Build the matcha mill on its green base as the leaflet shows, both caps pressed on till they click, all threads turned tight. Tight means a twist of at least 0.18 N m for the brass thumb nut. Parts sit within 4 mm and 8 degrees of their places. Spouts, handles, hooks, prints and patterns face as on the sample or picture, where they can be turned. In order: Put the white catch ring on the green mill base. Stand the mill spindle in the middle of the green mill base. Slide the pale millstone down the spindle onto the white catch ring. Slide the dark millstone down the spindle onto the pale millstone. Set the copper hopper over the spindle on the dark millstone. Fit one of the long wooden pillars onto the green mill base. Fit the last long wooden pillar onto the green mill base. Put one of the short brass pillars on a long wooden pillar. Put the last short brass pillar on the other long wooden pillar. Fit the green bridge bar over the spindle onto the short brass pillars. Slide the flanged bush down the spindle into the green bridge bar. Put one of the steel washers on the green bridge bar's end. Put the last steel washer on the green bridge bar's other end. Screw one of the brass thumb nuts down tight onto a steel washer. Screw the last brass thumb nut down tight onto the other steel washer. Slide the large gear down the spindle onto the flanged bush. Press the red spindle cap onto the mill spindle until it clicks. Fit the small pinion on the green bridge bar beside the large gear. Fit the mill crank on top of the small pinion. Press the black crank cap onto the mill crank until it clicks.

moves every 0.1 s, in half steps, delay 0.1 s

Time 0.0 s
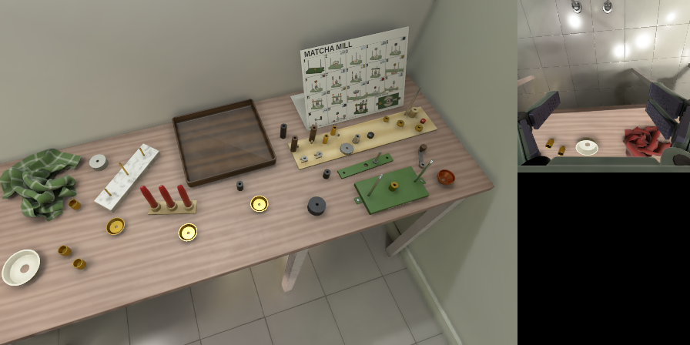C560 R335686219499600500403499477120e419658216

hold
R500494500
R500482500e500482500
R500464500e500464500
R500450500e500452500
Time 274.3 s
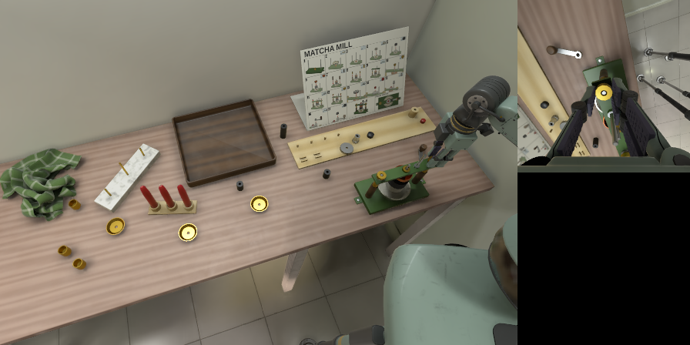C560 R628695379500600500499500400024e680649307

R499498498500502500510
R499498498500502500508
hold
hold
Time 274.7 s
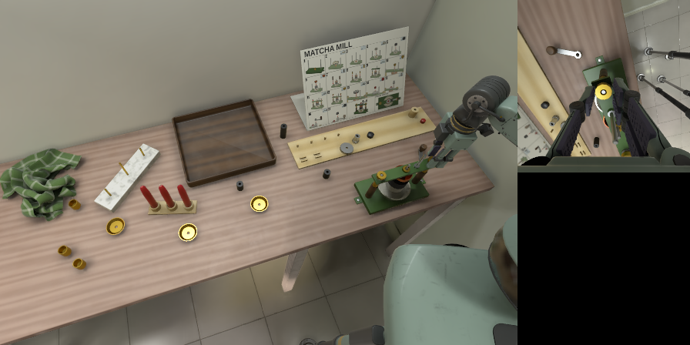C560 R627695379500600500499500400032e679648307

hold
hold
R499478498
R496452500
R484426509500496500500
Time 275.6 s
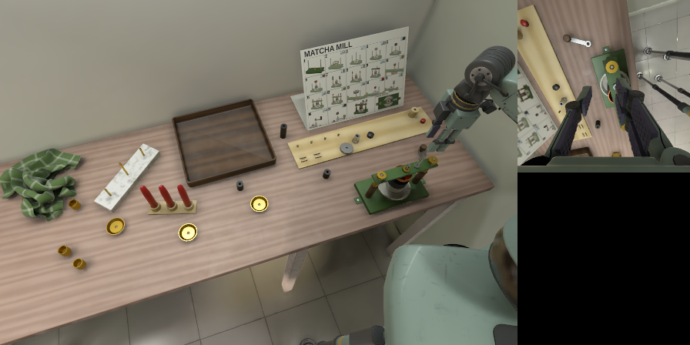C560 R619678385500600500506500400040e674643315

R418546554500480500500e469536598
R427568549500482500500e473538582
R432578543500484500500
R434584542501484502500
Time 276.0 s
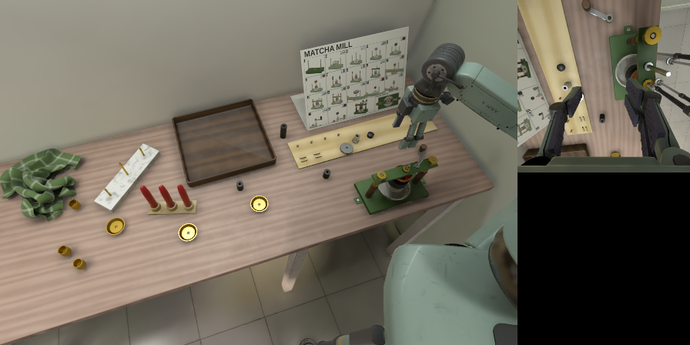C560 R605686395501600499517499402066e667648334

R436584541501484502500
R436584541503484501500
R434584542503484501500
R436584541501484502500
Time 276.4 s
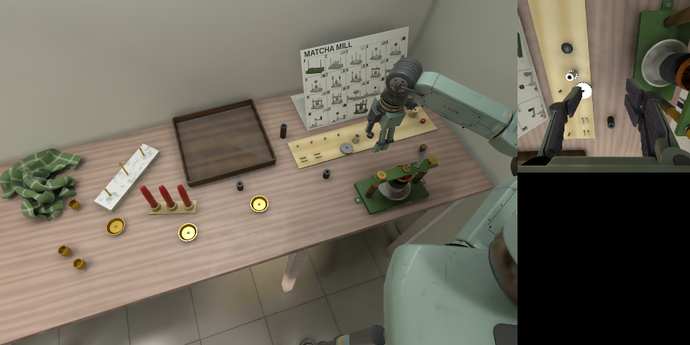C560 R590705404501600499530499405066e660654347

R440580541501486502500
R452564532503488501500
R466546522503492501500e475530528
R484522512
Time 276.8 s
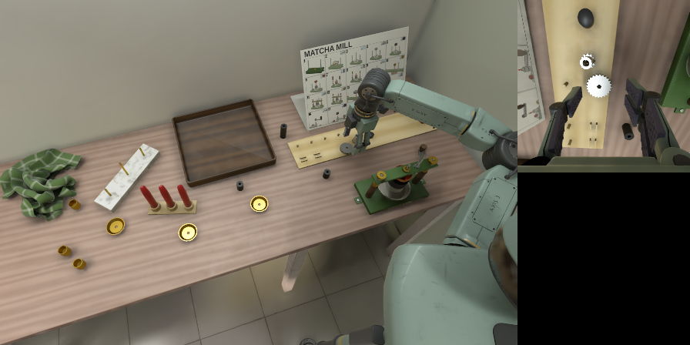C560 R578720412501600499539499408065e652661358

R496510505
hold
hold
R500514500
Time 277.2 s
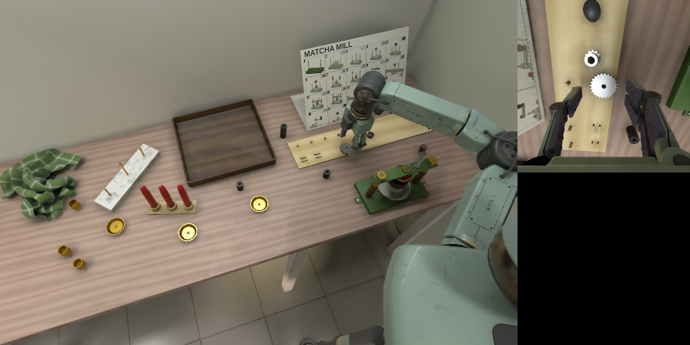C560 R577722413500600500539500408066e650664360

R500530500
R500534500
R500528500
R500516500
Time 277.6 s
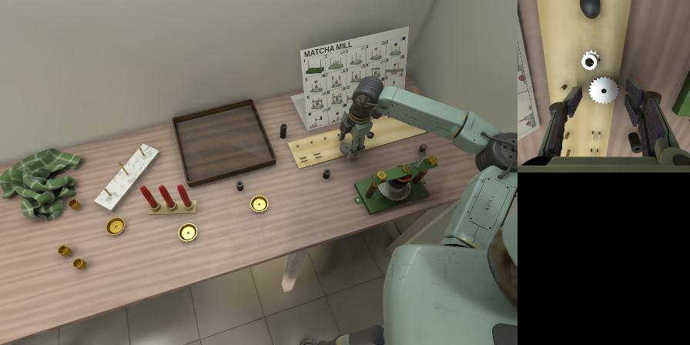C560 R577727413500600500539500408066e651666361

hold
hold
R500498500500500500474
hold
hold
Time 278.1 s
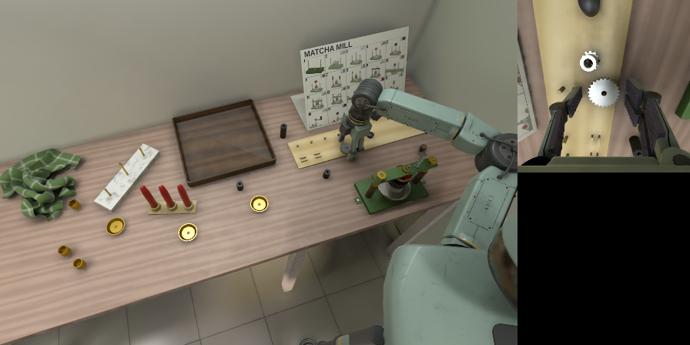C560 R577728413500600500539500408065e651667361

hold
hold
hold
hold
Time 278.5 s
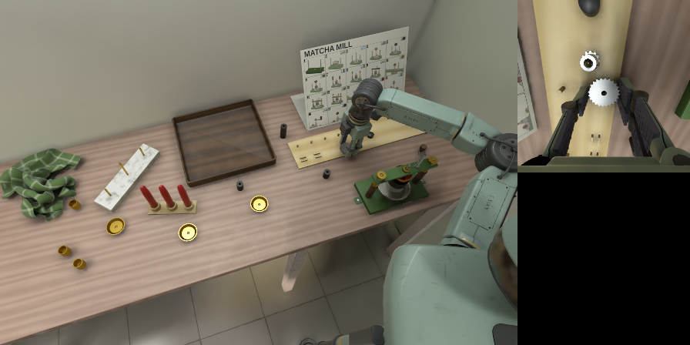C560 R577728413500600500539500408044e651667361

hold
R500500500500500500494
hold
hold
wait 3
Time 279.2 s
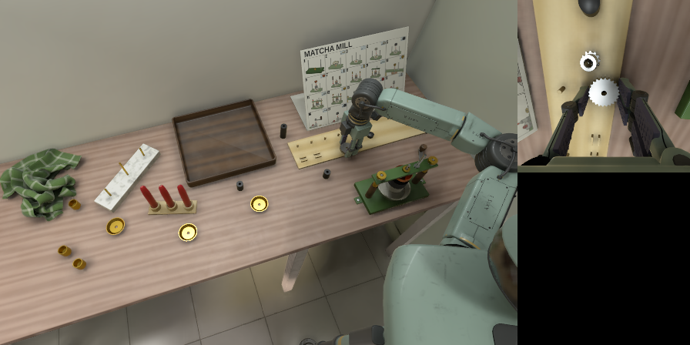C560 R577728413500600500539500408043e651667361

hold
R499478498
R503456494
R516432472500502500500
R530424451500506500500
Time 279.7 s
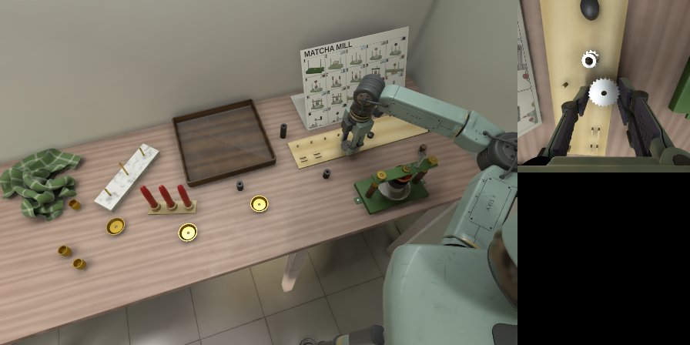C560 R578723412500600500539500408043e651665360

R538420437500508500500
R541420431498508501500
R541422431497508499500e543466443
R543422430497510499500e539470443
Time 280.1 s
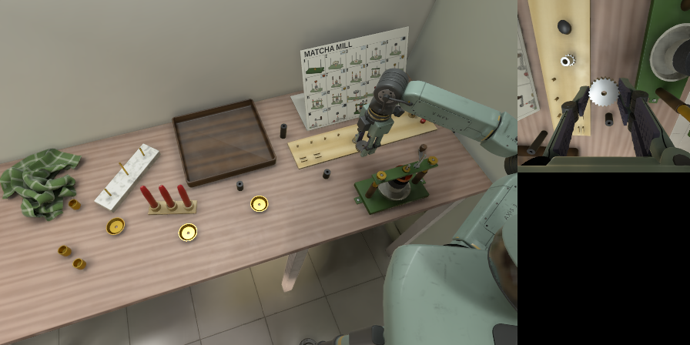C560 R585706399499600501534501406043e659656350

R542422428497510499500
R542424428498508501500
R543432427497508499500
R545444426497510499500
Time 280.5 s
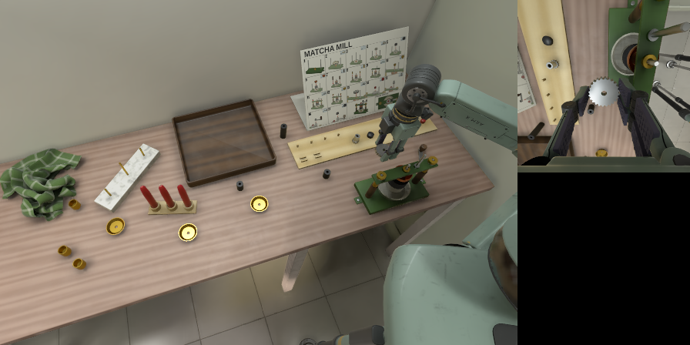C560 R593691384499600501529501404043e666649337

R538462437497508499500
R528478452498506501500
R515490473
hold
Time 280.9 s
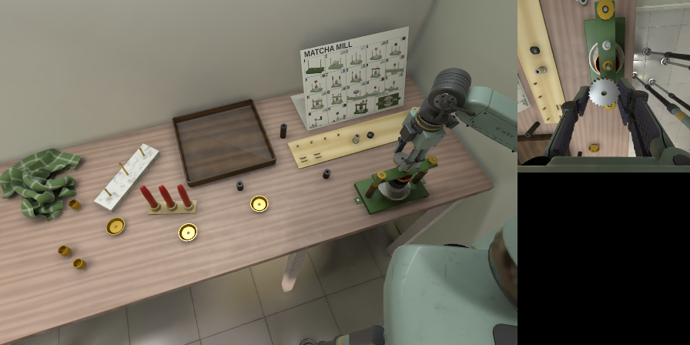C560 R600684372499600500523500403043e672647324

R500500500499500498500
hold
R503500501
R518508503
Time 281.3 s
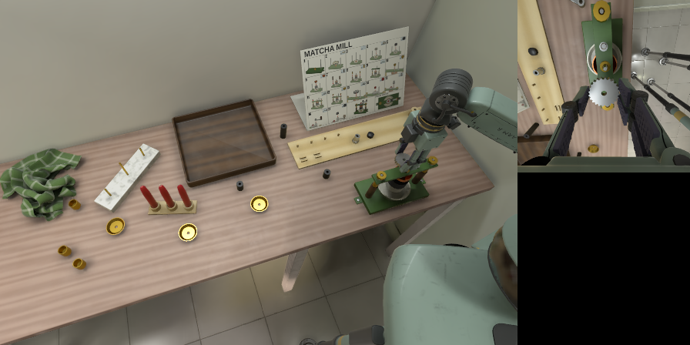C560 R600684372500600500523500403043e673646324

R533518506e519526489
R536526507
R528528505
R514524504
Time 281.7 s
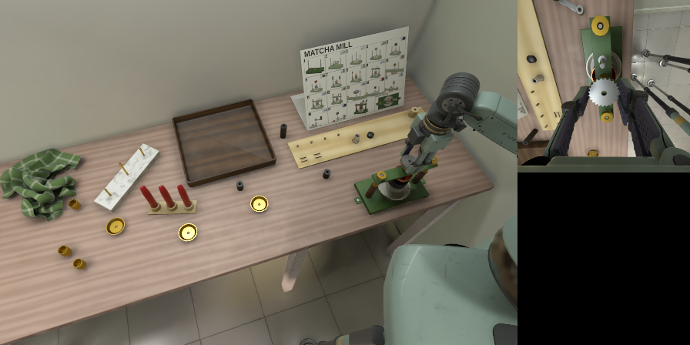C560 R606688373500600500523500403043e676651322

R505518501
R500508500
R500502500
hold
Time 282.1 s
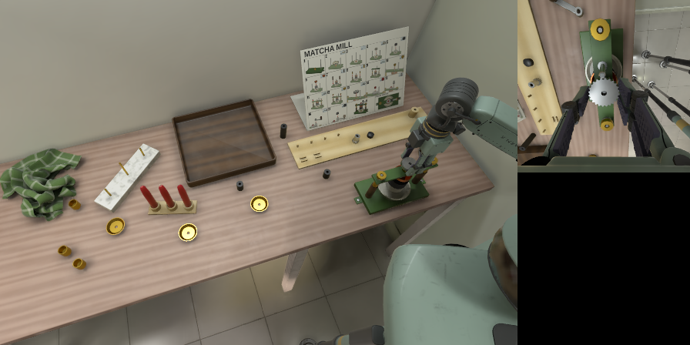C560 R607691373500600500523500403043e677653321

hold
R500510500
R500518500
R500522500
R500516500
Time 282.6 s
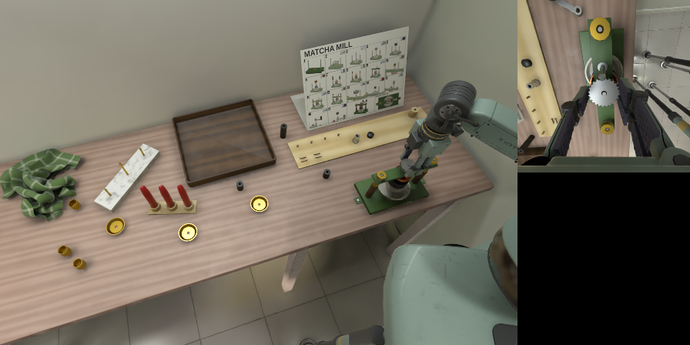C560 R607693373500600500523500403043e677653321

R500510500
hold
hold
R500502500500500500510
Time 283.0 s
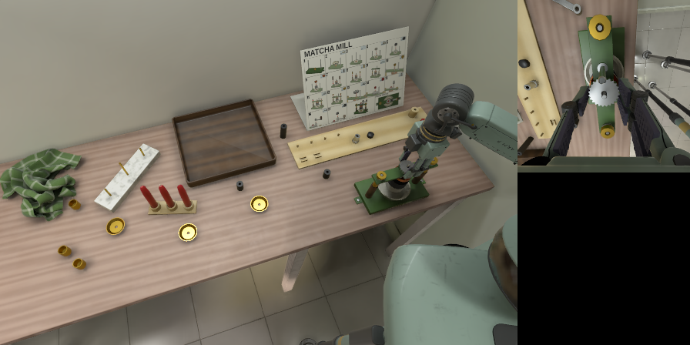C560 R607695373500600500523500403043e678654321

hold
hold
hold
hold
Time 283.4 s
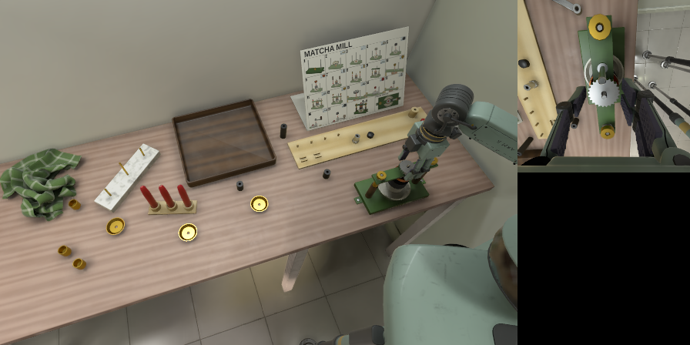C560 R607695373500600500523500403054e678654321

hold
R500480500
R501456502
R504430507500502500500e486472503
R511418519500508500483e481466506
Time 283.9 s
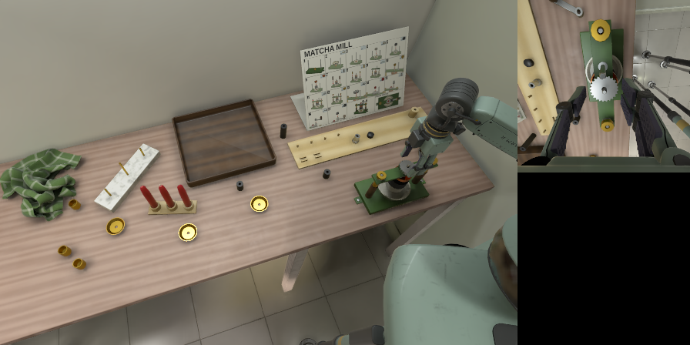C560 R608689374500600500523500403054e677652320

R527436547500516500500e480470509
R542468570499526498500e483482514
R550504584499530498500e489498520
R551528586502530499500e494508522
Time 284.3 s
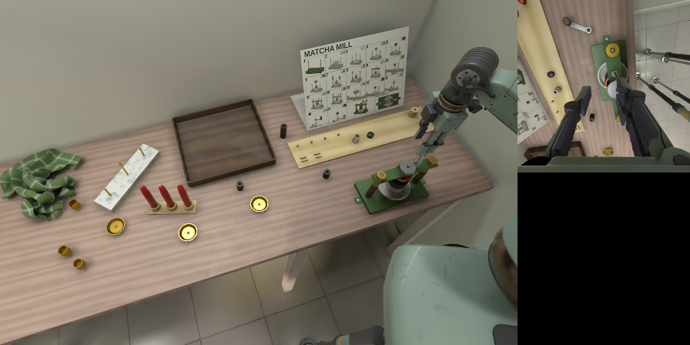C560 R614678384500600499509499400036e673647322

R548546581502528499500e498518522
R549556578502528499500e499522526
R546560577502528499500e497524527
R546560577502528499500e495526531
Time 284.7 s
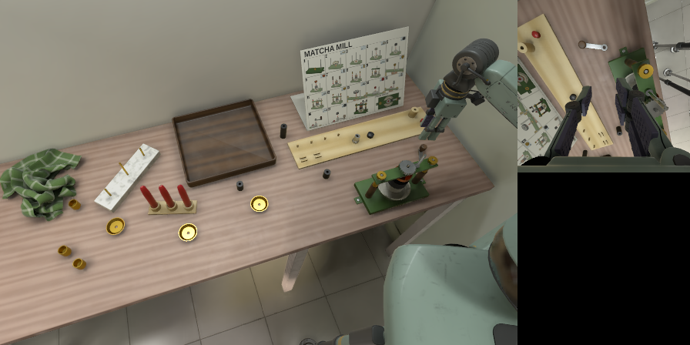C560 R624688400500600499490499401037e672650328

R547560579502528499500e492528534
R546560577502528499500e490528535
R546560577502528499500e488530539
R547562579502528499500
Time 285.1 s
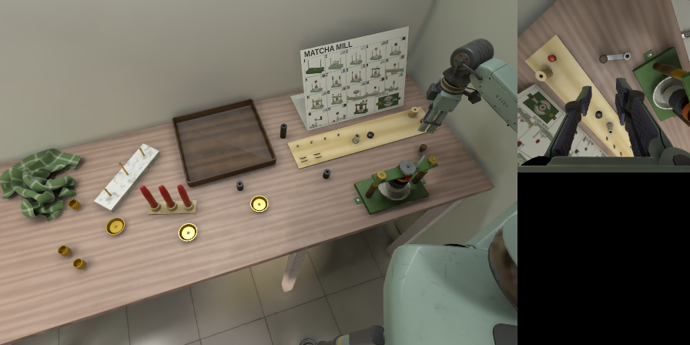C560 R634700416500600499470499405037e671655335

R547562579502528499500
R546560577503528498500
R545560575503528498500
R543558575502526499500
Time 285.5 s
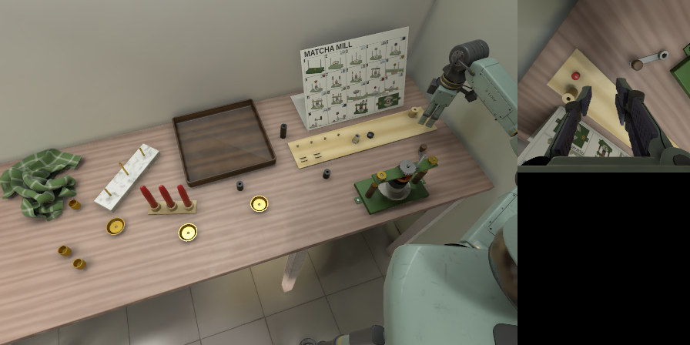C560 R644711432500600499452499413037e667662345

R535546558502520499500
R526532541501514497500
R514516520502508496500
hold
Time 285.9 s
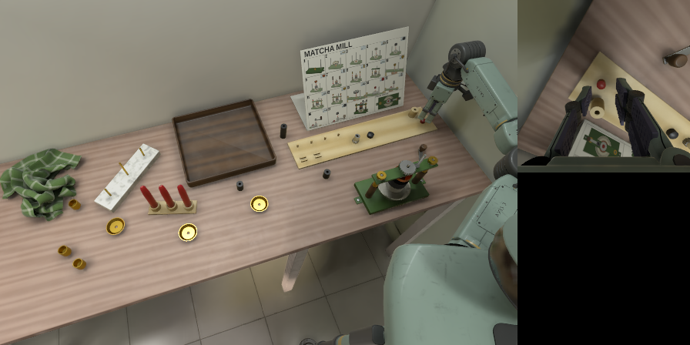C560 R651720442500600499441499419037e660668353

hold
hold
R500514500501500502500
R500526500
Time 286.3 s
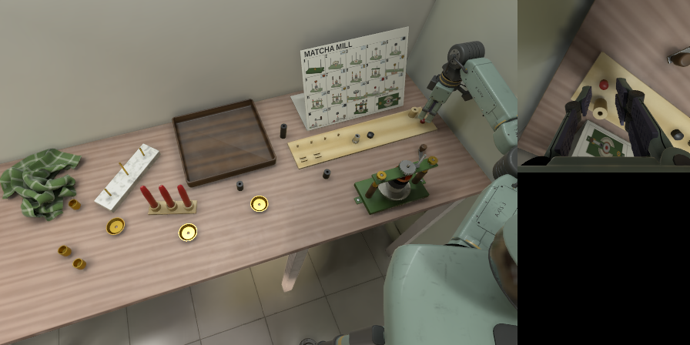C560 R651720443501600500440500420037e660668354

R500532500
R500530500
R500524500
R500520500
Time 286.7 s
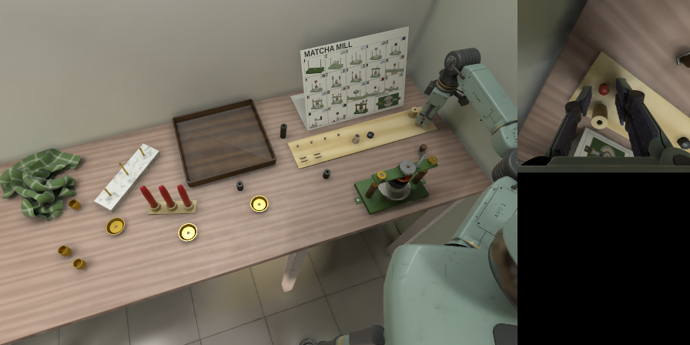C560 R651726443500600500440500420037e661671353

hold
R500504500
hold
R500500500500500500471
hold
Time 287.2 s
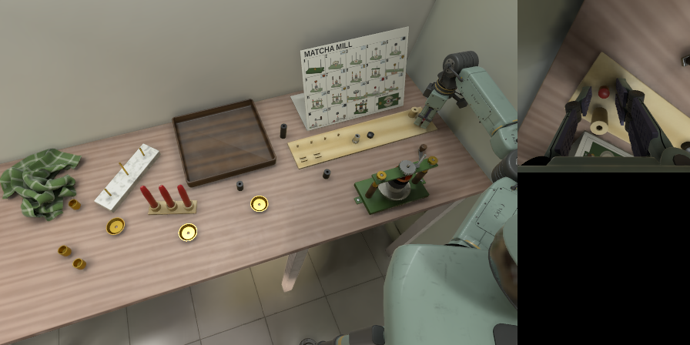C560 R651728443500600500440500420037e662672353

hold
hold
hold
hold
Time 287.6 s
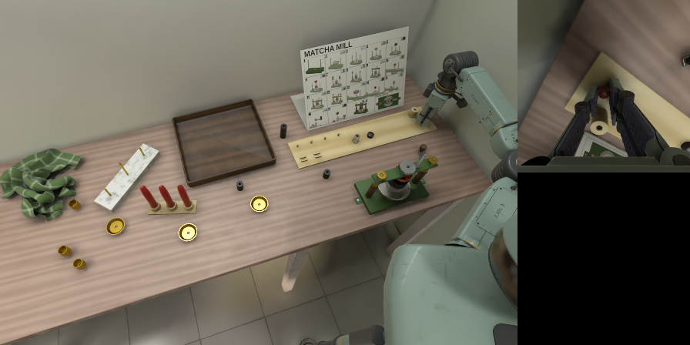C560 R651728443500600500440500420016e662672353

hold
hold
hold
hold
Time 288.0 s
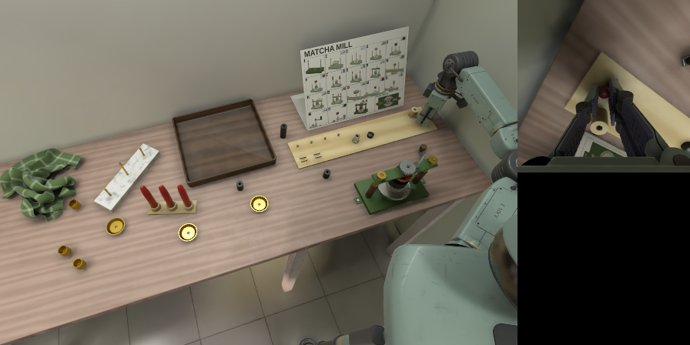C560 R651728443500600500440500420015e662672353

R500480500
R499458498
R493430492500496500500
R487416482500492500500
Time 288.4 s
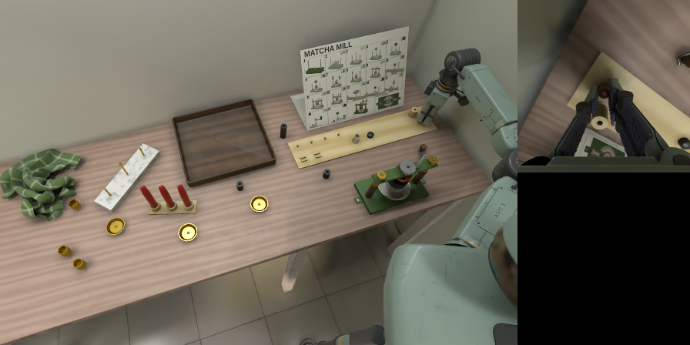C560 R651724443500600500440500420015e661670353

R473422458500484500500
R458438434500478500500
R451452422498474501500
R449452419497472502500
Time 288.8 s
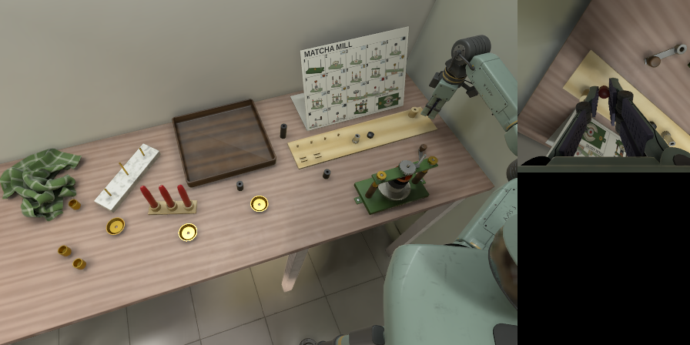C560 R645709435500600501449501414015e664661347

R449452419497470502500e525478456
R447452420498470501500e522480458
R448454421498472501500
R448454421498472501500
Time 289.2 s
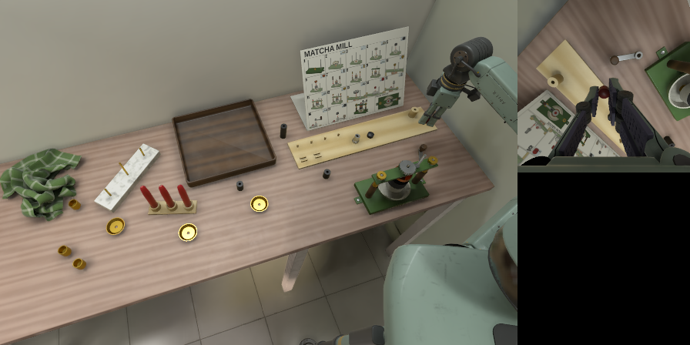C560 R634699418500600501467501405015e670656337

R447452420498472501500
R449452419498472501500
R449450419497472502500
R448452421497472502500e504484479
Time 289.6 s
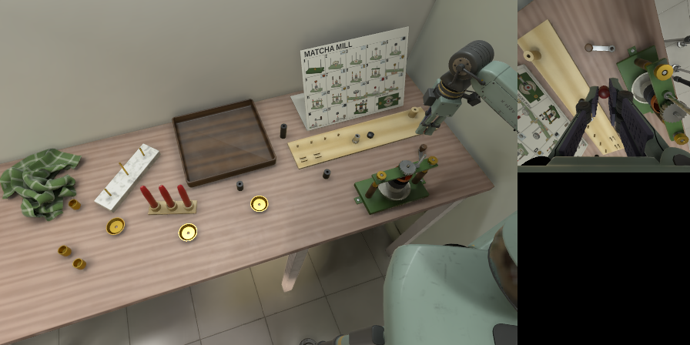C560 R623689402501600501487501401015e672650329

R447454420498470501500e502486483
R446460418498470501500e502488483
R446480418498470501500e504494486
R448502421498472501500e506502490
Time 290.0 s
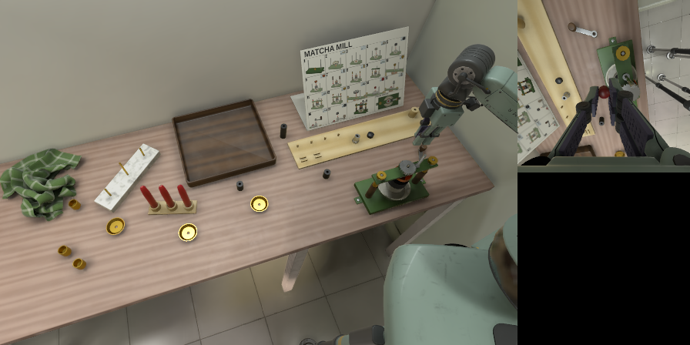C560 R613680385500600501507501400015e673647324

R462522441498478501500e509512495
R477530465497488502500
R490522487
hold
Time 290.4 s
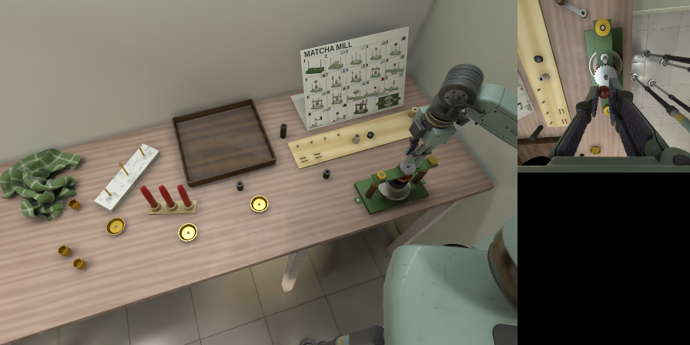C560 R604682373500600500522500403015e674648322

hold
R500500500
R501502502
R510512501502500499500
R518522503
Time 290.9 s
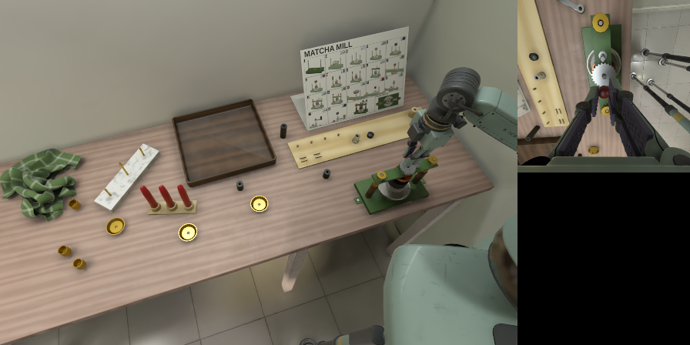C560 R604684373500600499523500403015e674649322

R517528502
R511526503
R504522502
R500516500
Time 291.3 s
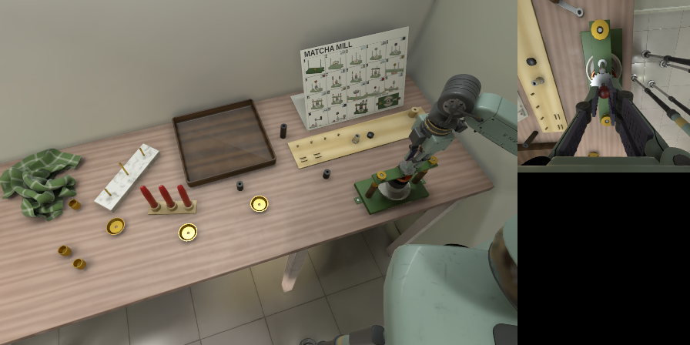C560 R607689373500600500523500403015e677652321

R500508500
hold
hold
R500500500
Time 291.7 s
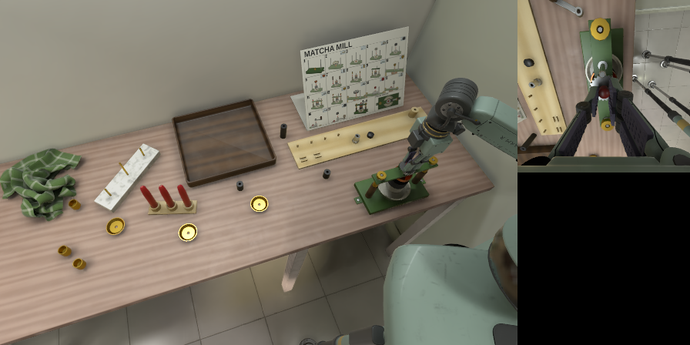C560 R607691373500600500523500403015e677652321

hold
R500504500
R500508500
R500510500
R500510500
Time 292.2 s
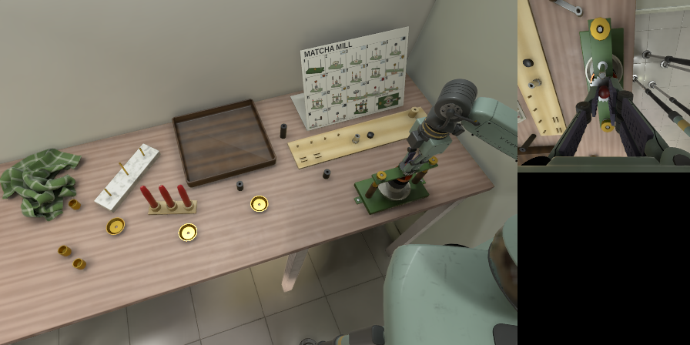C560 R607692373500600500523500403015e677653321

R500512500
R500514500
R500516500
hold
hold
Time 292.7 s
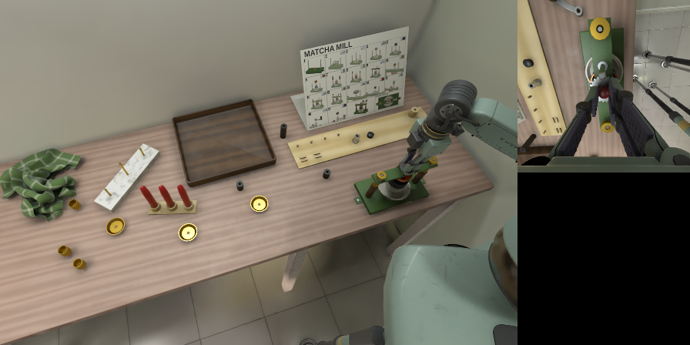C560 R607692373500600501523500403015e677653321

R500508500
R500502500500500500510
hold
hold
hold
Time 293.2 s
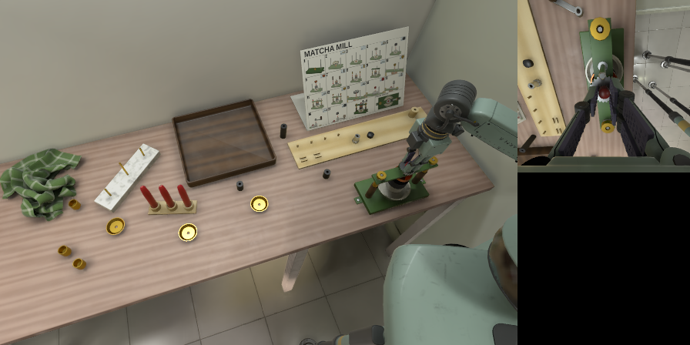C560 R607692373500600501523500403021e677653321

hold
hold
R500480500
R495464503500498500500
R475458512500496500500e478480526
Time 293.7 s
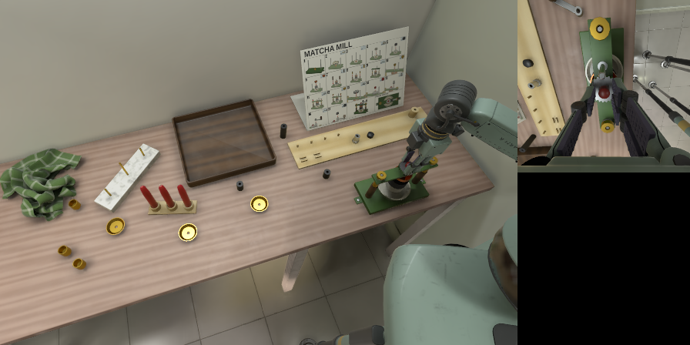C560 R607692373500600500523500403025e677652320

R453470527500494500513
R442496552500494500500
R446522570500492500500
R459544578500492500500
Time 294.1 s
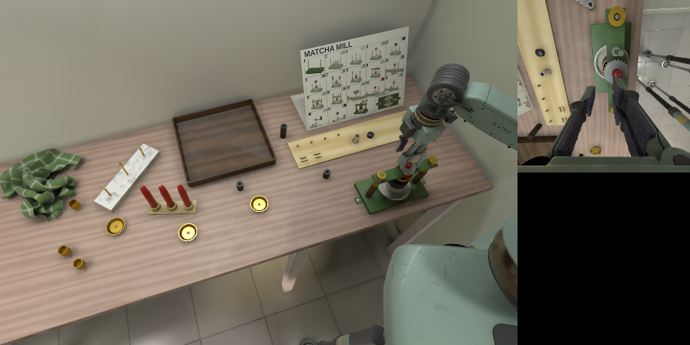C560 R599685379500600500526500403029e671648329

R469558580501492502500
R475564581501492502500
R478564582501492502500e471540558
R480564583502492499500
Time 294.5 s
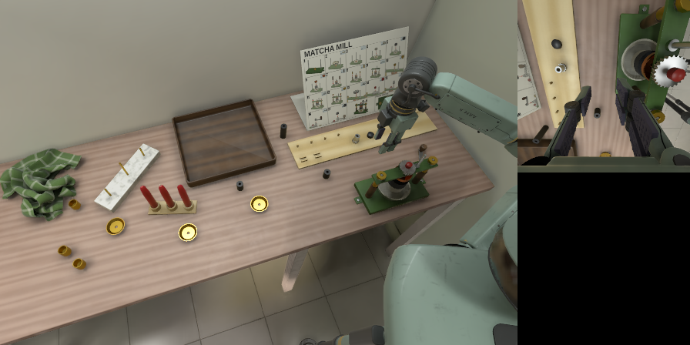C560 R592696395500600499532499405038e663651342

R480564583503492501500
R479562581503492501500
R483558574501492502500
R485546559
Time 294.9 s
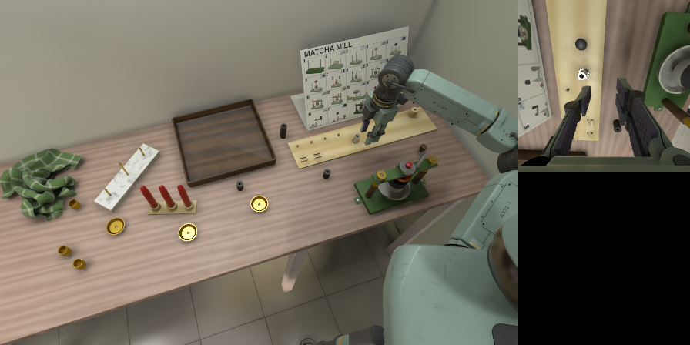C560 R588708412500600499537499407038e656659354

R492534542502496499500
R496518521
hold
hold
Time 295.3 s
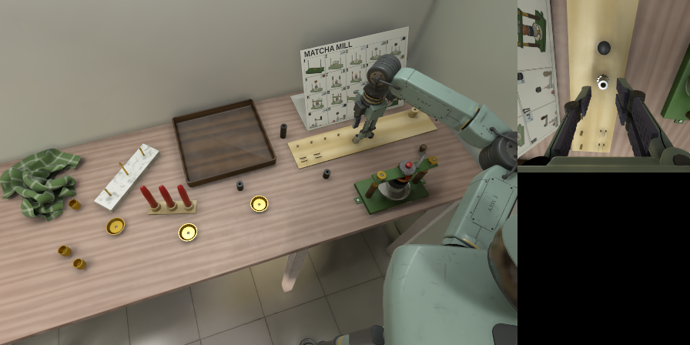C560 R586716421500600499540499408038e651663359

hold
hold
R500514500
R500528500500502500500
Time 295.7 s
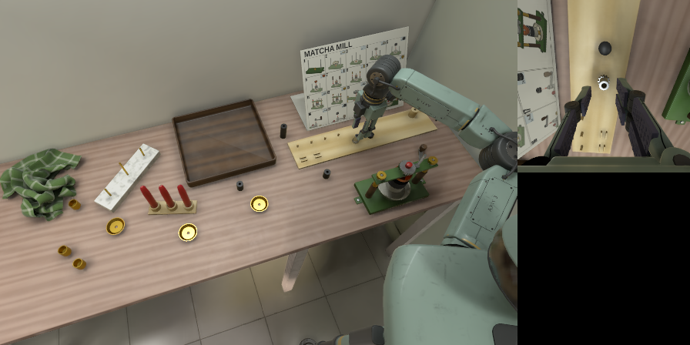C560 R586716422500600500540500408038e651663359

R500534500
R501530502
R501524502
R500520500501500502500
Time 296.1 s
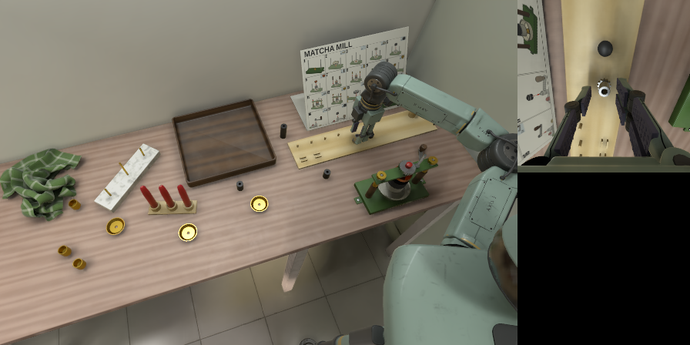C560 R586722422500600500539500408038e651666360

hold
R502504499
hold
R500500500500500500474
hold
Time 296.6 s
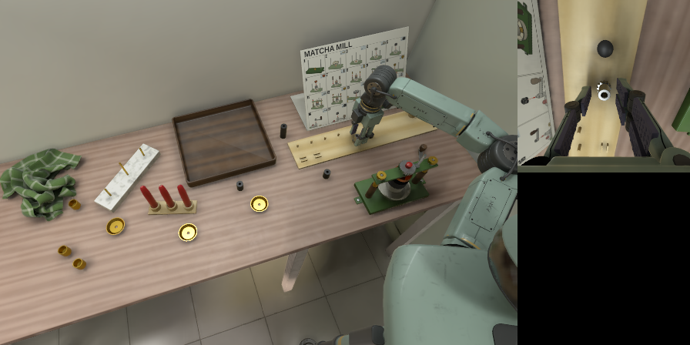C560 R586724422499600500539500408038e652667360

hold
hold
hold
hold
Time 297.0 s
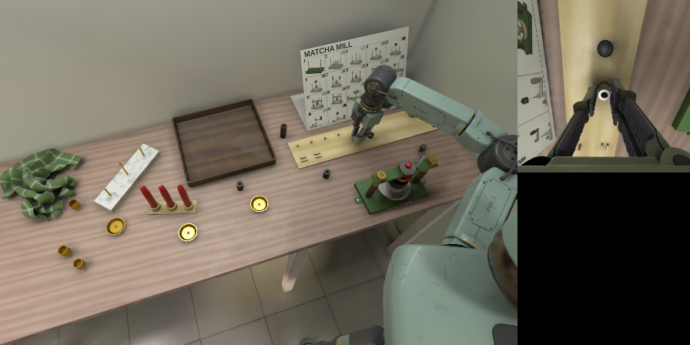C560 R586724422499600500539500408017e652667360

hold
R500500500500500500495
hold
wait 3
R502478499
